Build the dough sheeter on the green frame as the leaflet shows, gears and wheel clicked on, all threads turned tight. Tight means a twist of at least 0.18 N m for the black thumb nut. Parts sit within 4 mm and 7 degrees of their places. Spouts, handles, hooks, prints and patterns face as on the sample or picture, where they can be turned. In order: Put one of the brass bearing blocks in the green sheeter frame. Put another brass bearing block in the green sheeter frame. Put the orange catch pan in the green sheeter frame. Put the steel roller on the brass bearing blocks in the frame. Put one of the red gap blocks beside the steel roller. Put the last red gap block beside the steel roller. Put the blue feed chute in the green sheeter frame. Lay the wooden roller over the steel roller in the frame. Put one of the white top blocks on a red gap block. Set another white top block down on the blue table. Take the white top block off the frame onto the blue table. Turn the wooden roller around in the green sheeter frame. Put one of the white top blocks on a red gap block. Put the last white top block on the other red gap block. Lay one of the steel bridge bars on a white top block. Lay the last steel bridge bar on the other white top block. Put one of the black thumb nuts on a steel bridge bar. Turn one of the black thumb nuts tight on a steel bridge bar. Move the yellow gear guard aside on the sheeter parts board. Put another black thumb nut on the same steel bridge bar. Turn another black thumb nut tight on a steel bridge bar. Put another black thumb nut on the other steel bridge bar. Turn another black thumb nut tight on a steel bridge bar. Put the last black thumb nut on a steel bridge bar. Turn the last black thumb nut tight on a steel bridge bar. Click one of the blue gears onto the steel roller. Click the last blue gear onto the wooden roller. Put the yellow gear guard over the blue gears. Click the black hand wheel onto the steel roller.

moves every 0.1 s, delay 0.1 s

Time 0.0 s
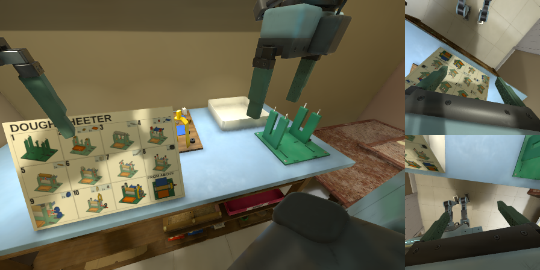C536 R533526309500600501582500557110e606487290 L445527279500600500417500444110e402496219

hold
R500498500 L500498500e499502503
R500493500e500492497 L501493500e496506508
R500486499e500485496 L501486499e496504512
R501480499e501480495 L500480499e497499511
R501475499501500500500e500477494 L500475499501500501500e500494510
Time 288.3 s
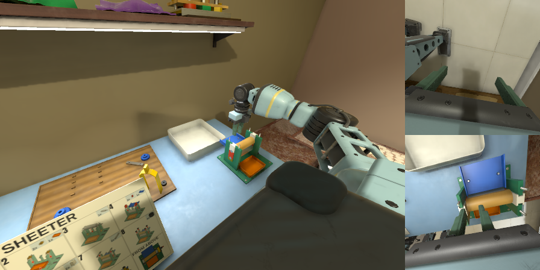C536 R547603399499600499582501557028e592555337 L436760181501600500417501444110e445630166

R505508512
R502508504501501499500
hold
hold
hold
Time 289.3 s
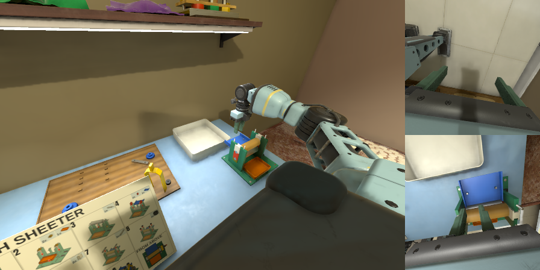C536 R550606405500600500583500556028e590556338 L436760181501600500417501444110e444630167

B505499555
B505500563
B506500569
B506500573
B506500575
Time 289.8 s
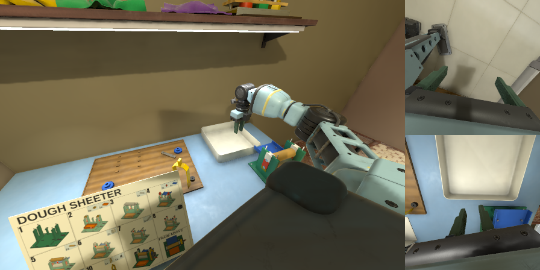C536 R550606405500600500583500556028e591556336 L436760181501600500417501444110e443630168

B506499576
B506499576
B506500575
B506500570
B506500563
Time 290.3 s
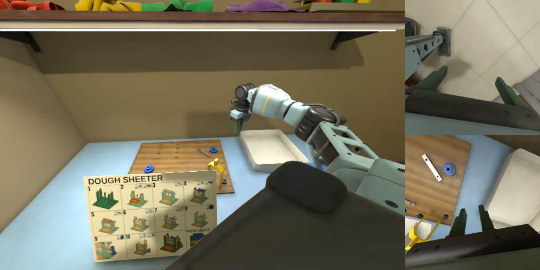C536 R550606405500600500583500556028e591556336 L436760181501600500417501444110e443629167

B505499556
B504499548
B503500539
B502500528
B501500516
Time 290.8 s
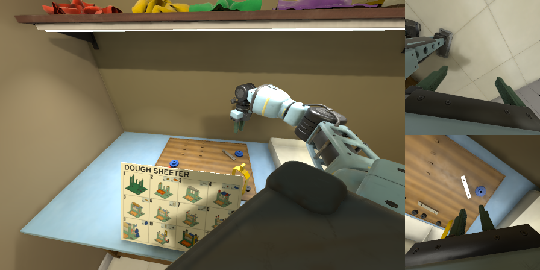C536 R550606405500600500583500556028e589556338 L436760181501600500417501444110e444629167

hold
hold
hold
hold
R499508500
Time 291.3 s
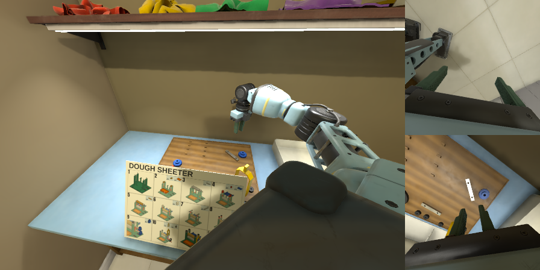C536 R550606405500600500583500556028e588556339 L436760181501600500417501444110e445630166

R499518500
R498531500
R497541501500499500500
R497548500
R497549500
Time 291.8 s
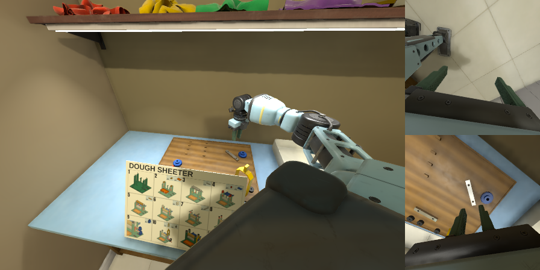C536 R549621406500600500582500557028e587560339 L436760181501600500417501444110e445629166

R497546500500499500500
R498540501
R499529500
R500518500
R500509500e498500500
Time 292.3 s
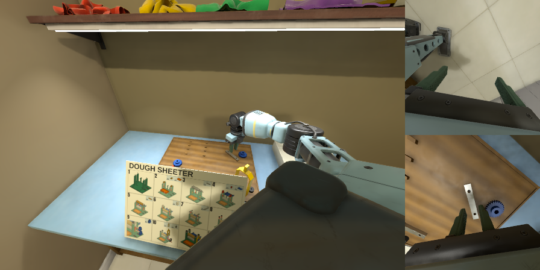C536 R548642405500600499582500557028e582570339 L436760181501600500417501444110e445630166

R500505500
R500502500
R500502500
hold
hold
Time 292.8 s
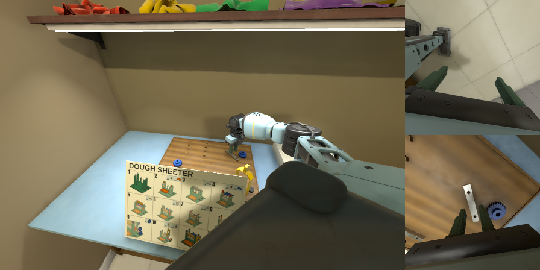C536 R548644406500600500582500557028e581570339 L436760181501600500417501444110e445630166

hold
R499506501
R499512501501499501500
R499515501
R500514501500500500500
R499511500
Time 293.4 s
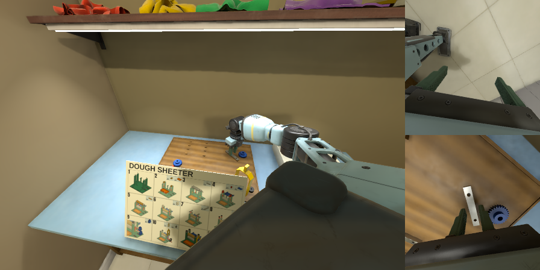C536 R547649406499600501581500558028e579572339 L436760181501600500417501444110e445630166

R499507500
R500504500
hold
hold
R500500500500500500482
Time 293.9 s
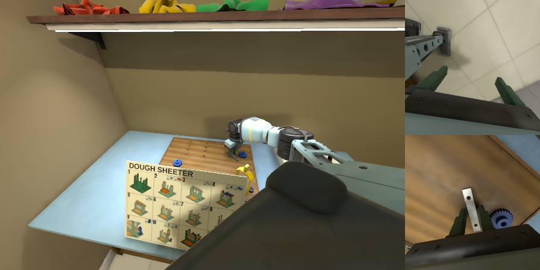C536 R547652406500600500582500558028e577574339 L436760181501600500417501444110e445630166

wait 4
R500500500500500500493
hold
hold
R501492500
R501483500500501500500
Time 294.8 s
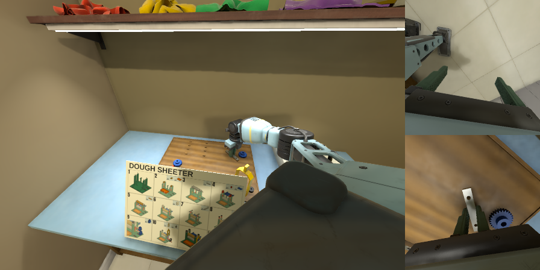C536 R547652406500600500582500558017e577574339 L436760181501600500417501444110e445630166

R504471500500502500500
R507463499500503500500
R514459499500504500500
R520460498500504500500
R528463497499504500500
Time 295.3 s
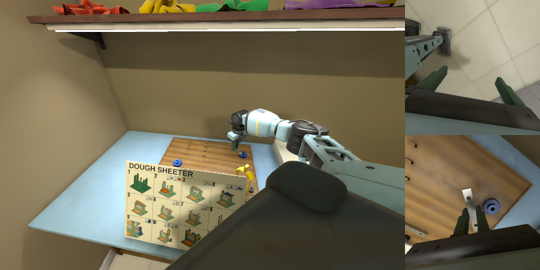C536 R551636406500600501584500554017e585567338 L436760181501600500417501444110e445630166

R534465497499504500500
R539469497500504500500
R542473497500504500500
R544477496500504500500
R545480496500504500500
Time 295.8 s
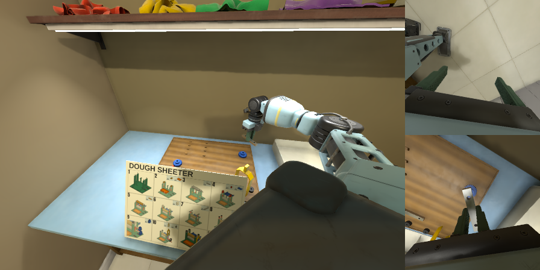C536 R570618404500600500588500548017e599559333 L436760181501600500417501444110e445630166

R546481496500504500500
R547482496500504500500
R547482496500504500500
R547482497500504499500
R547482497500504499500
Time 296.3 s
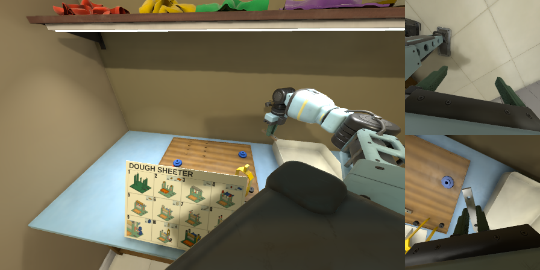C536 R595608402499600501591500541017e609554325 L436760181501600500417501444110e445630166

R547483496500504500500
R544484496500504500500
R539485497500503499500
R528488498500502499500
R517493499500502500500
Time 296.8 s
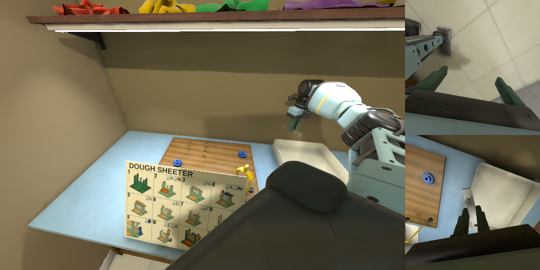C536 R620599400500600500594500534017e612552323 L436760181501600500417501444110e445630166

R508497499
hold
R500499500
hold
B500500499
B498501492
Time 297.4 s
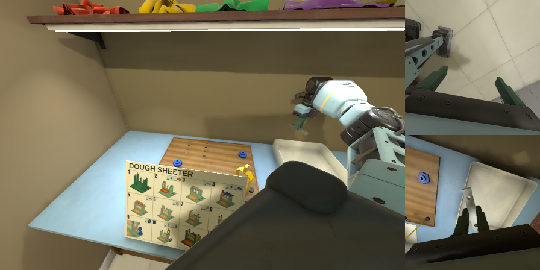C536 R625597399499600500594500533017e611551323 L436760181501600500417501444110e445630166

B495504479
R501499499500500500500 B492507464
B489510451
B486512441
B485513433
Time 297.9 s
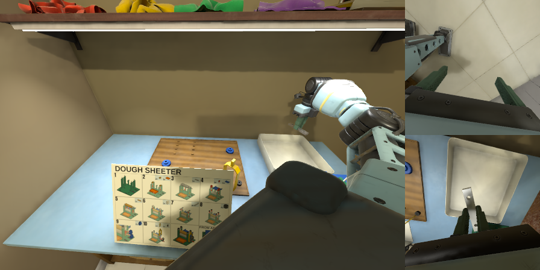C536 R625598399500600500594500533017e611551324 L436760181501600500417501444110e445629166

B485513429
B485514429
R499499500 B485513432
B486512438
B488510447
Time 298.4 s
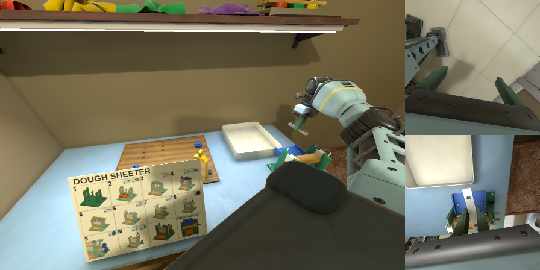C536 R625597399499600500594500533017e611551324 L436760181501600500417501444110e445630167

B491508459
B494505473
B497502487
hold
hold
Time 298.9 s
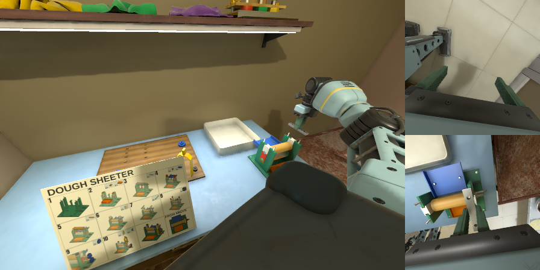C536 R625597399500600500594500533017e611551324 L436760181501600500417501444110e445630166

hold
hold
hold
hold
hold
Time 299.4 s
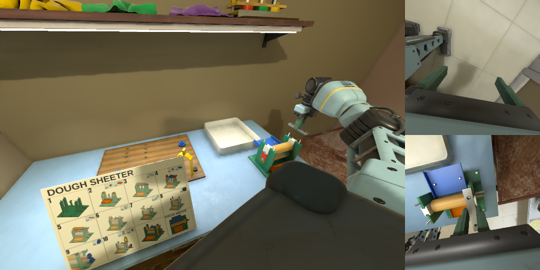C536 R625597399500600500594500533017e611551324 L436760181501600500417501444110e445630166

hold
R501506497
R502513495
R502515496
R501513498
R500508500
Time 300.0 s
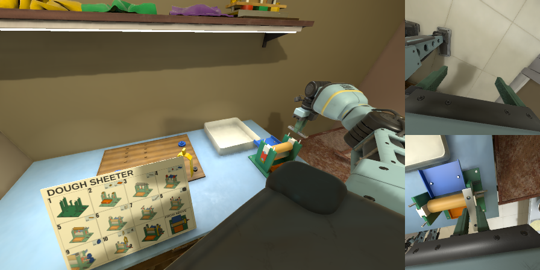C536 R625602398500600500594500533017e613552322 L436760181501600500417501444110e445630166

R500504500
R500502500
R500501500
hold
R500500500
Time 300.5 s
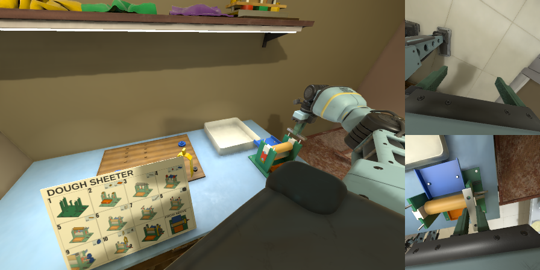C536 R625605398500600500594500533017e613552322 L436760181501600500417501444110e445630166

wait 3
R499501500
R499503501500501500500
R500505501
R500505500
R500505500
